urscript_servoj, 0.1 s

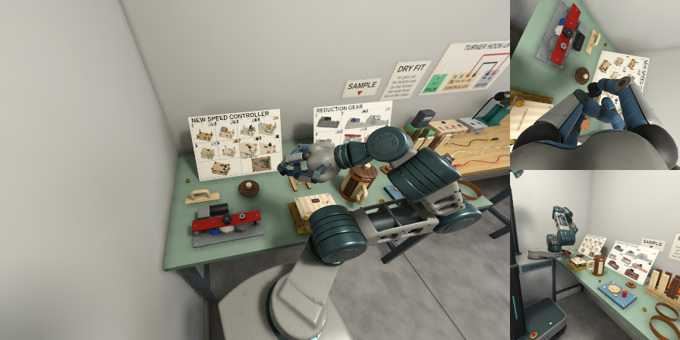R joints 58 -134 -84 141 69 61 21, 351 -104 291, 59 49 -64, 80 -49 36, 0, tips 0 29 121, 20 0 160, 0 30 158, -19 0 160. Torso joints 575. Base. Camera 15 133 699, 65 -26 -71, -37 -93 0
servoj([1.0144, -2.3397, -1.4610, 2.4633, 1.2058, 1.0652, 0.3661])
rq_move(255)
set_thumb([0.000, 0.029, 0.121])
set_index([0.020, 0.000, 0.160])
set_middle([0.000, 0.030, 0.158])
set_ring([-0.019, 0.000, 0.160])
set_torso([0.575])
set_base([0.000, 0.000, 0.0000])

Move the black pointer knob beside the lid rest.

servoj([1.0171, -2.3027, -1.4151, 2.4661, 1.1860, 1.0480, 0.3740])
rq_move(254)
set_index([0.017, 0.000, 0.159])
set_ring([-0.016, 0.000, 0.158])
set_torso([0.574])
set_base([0.000, 0.000, -0.0003])
